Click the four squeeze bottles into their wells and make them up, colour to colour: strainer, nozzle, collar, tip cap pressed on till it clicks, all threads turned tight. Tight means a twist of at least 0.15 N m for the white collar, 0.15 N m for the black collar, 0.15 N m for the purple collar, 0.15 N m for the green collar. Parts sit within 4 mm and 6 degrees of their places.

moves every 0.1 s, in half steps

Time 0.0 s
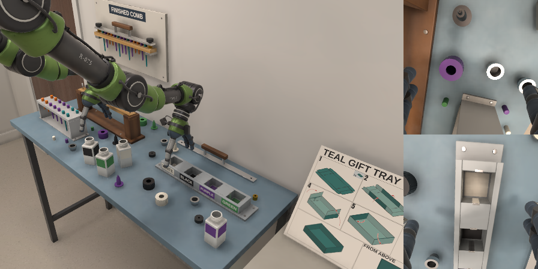C530 R485675515500600500554500584126t500425646i512574647m488574647e450589461 L392676575500600500446500416126t500575645i512426647m488426647e357589521

R498498497t500501500i500499500m500499500 L498498497t500499500i500501500m500501500
R504494509506500495500t500509500i500491500m500491500 L501498502508500494500t500491500i500509500m500509500
R517488527517500490500t500512500i500488500m500488500 L504496505522500486500t500488500i500512500m500512500
R519482540524490485500t500511500i500489500m500489500 L501486502535502477500t500489500i500511500m500511500
R512478543526476481500t500510499i500490499m500490499 L494474495546504472500t500489500i500511500m500511500
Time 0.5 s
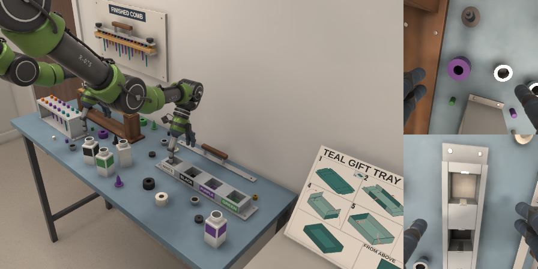C530 R488674520505600508552491585107t500437646i512561647m488561647e449591460 L393675576507599511446514417108t500563646i512438647m488438647e354596515

R495476534523456481500t500511500i500489500m500489500 L477462482549514472500t500489500i500511500m500511500
R478476524518440480500t500511500i500489500m500489500 L456460473548528478500t500489500i500511500m500511500
R465478510511428482500t500512500i500488500m500488500 L437460467540544491500t500489500i500511500m500511500
R456480500503422483500t500511500i500489500m500489500 L423464465532558506500t500489500i500511500m500511500
R453480490497418485500t500511500i500489500m500489500 L419466467522568521500t500489500i500511500m500511500
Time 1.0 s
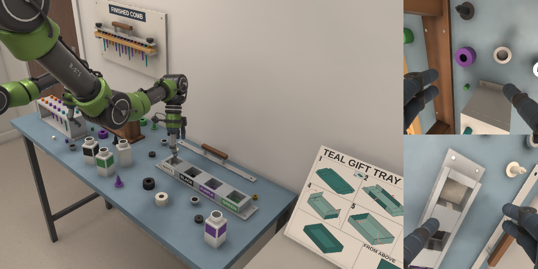C530 R483670524510597521510478597075t500453646i512545647m488545647e440599454 L383668572523591534431540440076t500547646i512454647m488454647e338611491

R451480481491418487500t500511500i500488500m500488500 L422470468514572529500t500489500i500511500m500511500
R447480472486418488500t500507500i500494500m500494500 L423470469506574535500t500489500i500511500m500511500
R443480462483418490500t500510499i500492499m500492499 L423472469498572541500t500491498i500507499m500507499
R438478451478420494500t500503500i500497500m500497500 L423470469491572541500t500498500i500502500m500502500
R432476443475420496500t500509498i500493499m500493499 L420470469483570542500t500491498i500507499m500507499
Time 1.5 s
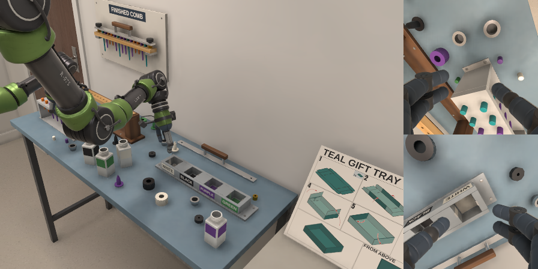C530 R472666518506599516456488589053t500465645i512535646m488535646e430606445 L368662566516595525404520483053t500535645i512465646m488465646e332614482

R427476437473422500500t500522494i500482497m500482497 L415468468475568540500t500480495i500516497m500516497
R424476429472422503500t500506499i500496499m500496499 L409466467467566536500t500495500i500504500m500504500
R426478432475420503500t500495502i500503501m500503501 L408466465465566530500t500506502i500497501m500497501
R433482445482418503500 L409466463474570522500t500512503
R442484461488418501500t500491502 L409468463485576513500
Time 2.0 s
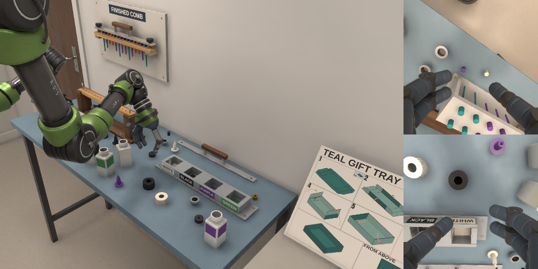C530 R458662506500600501415500553047t500468646i512532647m488532647e422612432 L351656559502600502404501528047t500532646i512468647m488468647e328615478

R449484470496418501500 L409468463493580507500
R452484475498416501500 L409466463498582504500
R452484478500416500500 L406466462500582503500
R450484479500416500500 L401464458501580502500
R448482479500416500500 L395464458501576502500
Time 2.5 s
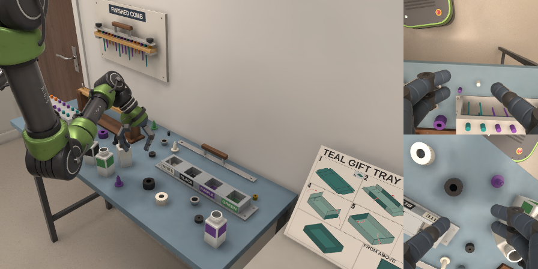C530 R448659501500600500400500499050t500466646i512533647m488533647e417615418 L332649552500600499433501574049t500534646i512467647m488467647e320616461

R445482478500416500500 L405474461503564500500
R440484475500418500500 L426492470501546502500
R444492477500428500500 L453506480501528502500
R453506480501444502500
R468512486501464502500 L491506494
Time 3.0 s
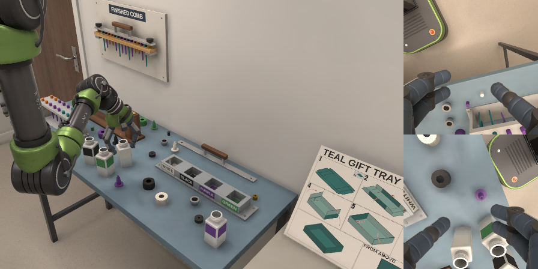C530 R437657497500600499413500452050t500466646i512533647m488533647e414616405 L320648547500600500454500589049t500534646i512467647m488467647e320615449

hold
R492506496
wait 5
R499498496 L498498497
hold
hold
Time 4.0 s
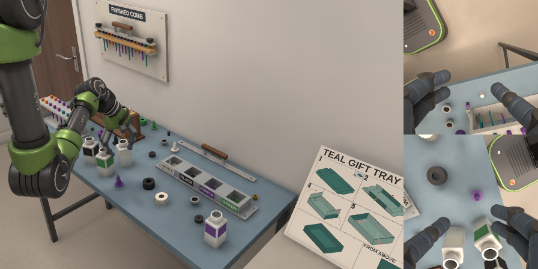C530 R436658496500600500415500447050t500466646i512533647m488533647e414616402 L320649547500600500455500589049t500534646i512467647m488467647e320615448

L499498496
hold
hold
B503498498
B511491492
B523481484
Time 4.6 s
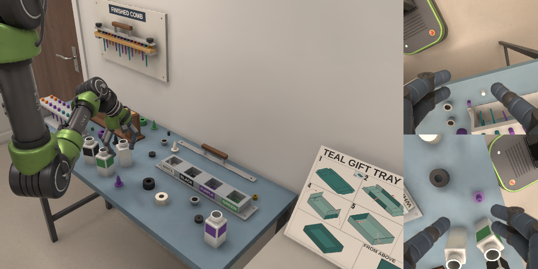C530 R437658496500600500415500448050t500466646i512533647m488533647e416616402 L322649547500600500455500589049t500534646i512467647m488467647e322615449

B534471475
B542464469
B546459466
B546459467
B543463469
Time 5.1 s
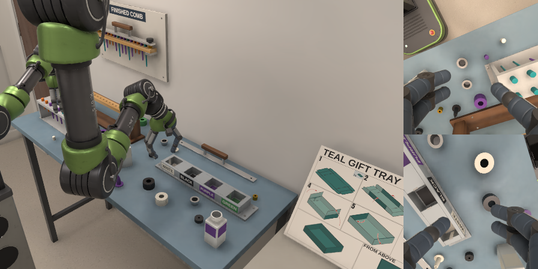C530 R473659495499600500410499457050t500466646i512533647m488533647e440616403 L364649558499600500465500594049t500534646i512467647m488467647e352615459

B535470474
B525478480
B513488489
hold
hold
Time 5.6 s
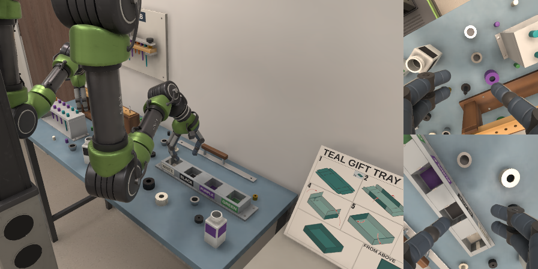C530 R491658491499600500407499463050t500466646i512533647m488533647e454616402 L386648561499600500471500596049t500534646i512467647m488467647e369614463

L493500502
hold
hold
hold
hold
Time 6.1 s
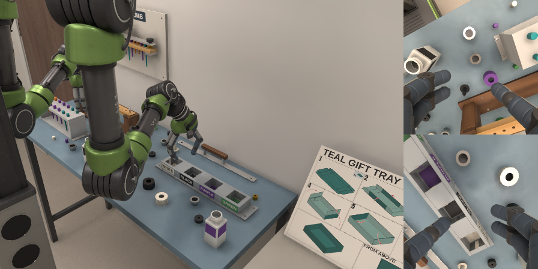C530 R491659492500600500407500463050t500466646i512533647m488533647e453616402 L385648561500600500471500596049t500534646i512467647m488467647e369615464

hold
hold
hold
hold
hold
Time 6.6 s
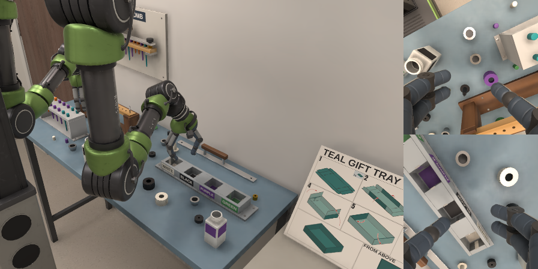C530 R491658491500600500407500463050t500466646i512533647m488533647e453616402 L385648561500600500471500596049t500534646i512467647m488467647e369615464

hold
R489490506
R473484513500498500500
R447484532500494500500
R424494546500490500500
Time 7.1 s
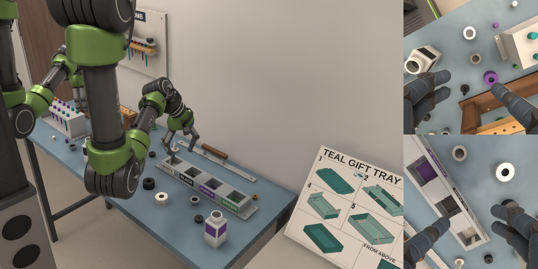C530 R486657494500600500408500461050t500466646i512533647m488533647e454616404 L385648561500600500471500596049t500534646i512467647m488467647e369615464

R401504562500486500500
R386510571500482500500
R379514575500480500500
R377514578501478501500
R375514577501478501500
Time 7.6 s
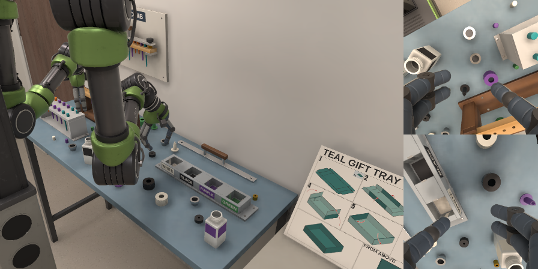C530 R467659508500600499413500451050t500466646i512533647m488533647e454616414 L385648561500600500471500596049t500534646i512467647m488467647e369615464

R375514577501478501500
R377514575501478501500
R378514577501478501500
R381516574501480501500
R389518568501484501500
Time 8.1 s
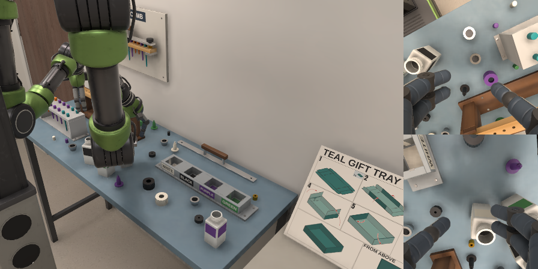C530 R440662525500600500422500438050t500466646i512533647m488533647e449613429 L385649561500600500471500596049t500534646i512467647m488467647e369615464

R414524551501488501500
R443528533
R472524515
hold
hold
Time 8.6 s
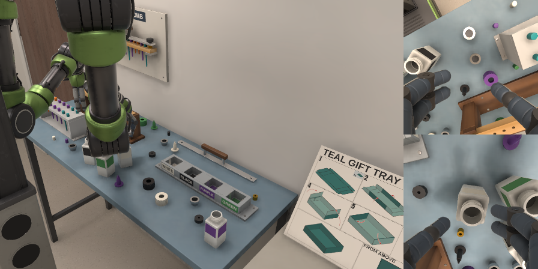C530 R431667531500600500424500435050t500466646i512533647m488533647e444611437 L385649561500600500471500596049t500534646i512467647m488467647e369615463

R500500497
hold
hold
R500506497t500505500i500495500m500495500
R500514497
R500522497t500505500i500495500m500495500
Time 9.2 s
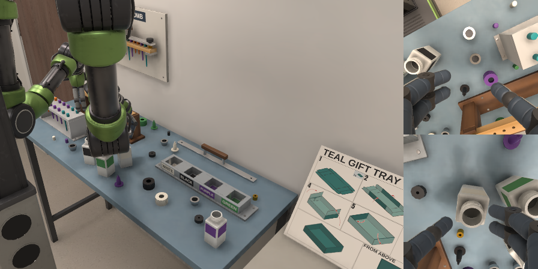C530 R431668531500600500424500435043t500469646i512529647m488529647e444611437 L385649561500600500471500596049t500534646i512467647m488467647e369615464

R500526497t500506500i500495500m500495500
R500524497500500500500t500506500i500495500m500495500
R500520497t500506500i500495500m500495500
R500512497t500506500i500495500m500495500
Rt500506500i500495500m500495500
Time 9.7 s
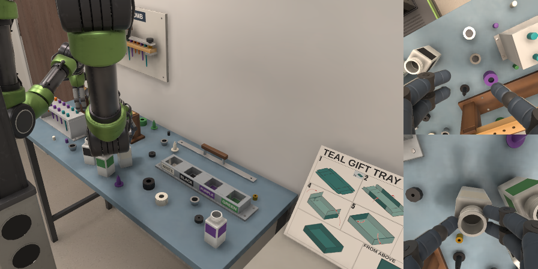C530 R431672531500600500424500435028t500477646i512523647m488523647e444610437 L385649561500600500471500596049t500534646i512467647m488467647e369615464

Rt500506500i500495500m500495500
Rt500502500i500499500m500499500
Rt500506497i500495498m500496498
R500496497t500511495i500492497m500492497
R503480497500498500500t500514494i500489496m500489496
R508458497
R530446492500494500500t500512496
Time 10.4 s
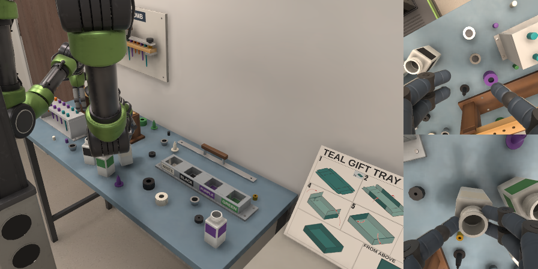C530 R431669531500600500425500434024t500480645i512522647m488521646e444611437 L385649561500600500471500596049t500534646i512467647m488467647e369615464

R555444486500490500500
R587452482500482500500
R610460479500476500500
R626470477500472500500
R633474475500470500500
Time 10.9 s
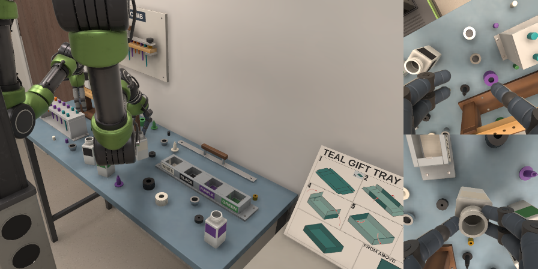C530 R450661528499600500434499424024t500480645i512521647m488521646e450613430 L385649561500600500471500596049t500534646i512467647m488467647e369615464

R634478477500470500500
R633480475501470499500
R627482475501474499500
R617488477501478499500
R590502482501484499500
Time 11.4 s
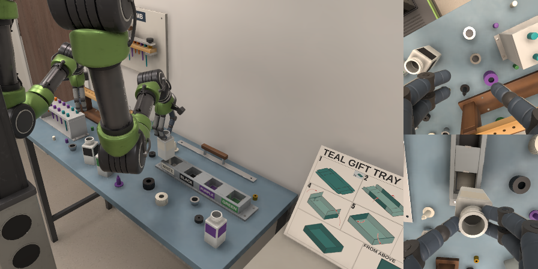C530 R475658523499600500449499414024t500480645i512521647m488521646e456615424 L385648561500600500471500596049t500534646i512467647m488467647e369615463

R559514488
R530516492
hold
hold
hold
hold
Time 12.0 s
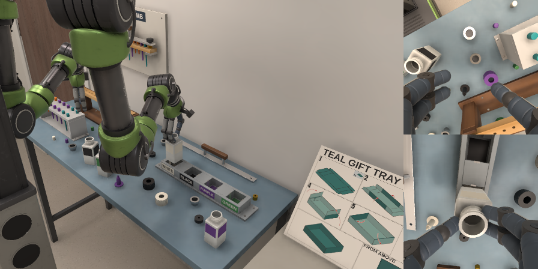C530 R480660522500600500452500412024t500480645i512521647m488521646e457615422 L385648561500600500471500596049t500534646i512467647m488467647e369615463

R500502500496500501500 L515496496
R500508500494500503500 L531496491500498500500
R501516501 L556512482500494500500
R501526499496500501500 L572532466500488500500
R500534497 L568552438500486500500
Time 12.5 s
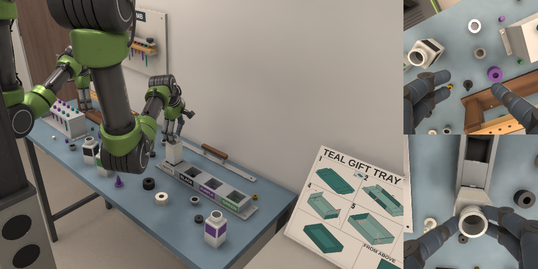C530 R481662523499600497452497412024t500480645i512521647m488521646e458614424 L392650559500600500468500595049t500534646i512467647m488467647e367615464

R499540496 L552560409500484500500
R499538496 L527562384501484499500
R499534496 L505560374501486499500
R499528496 L493556393501490499500
R499522496 L490550424499494499500
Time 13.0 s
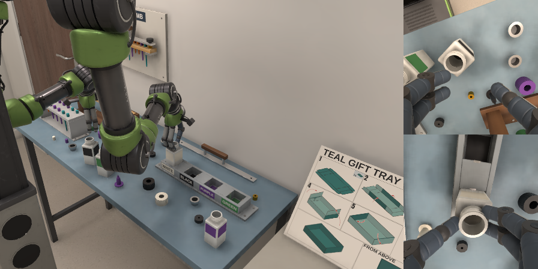C530 R481669523499600497452496412024t500480645i512521647m488521646e458615424 L398662539500600501459499591049t500534646i512467647m488467647e353610454

R499520496 L494536458499496499500
R499520496 L497520480
R500524494500500500500
R500528492
R500532489
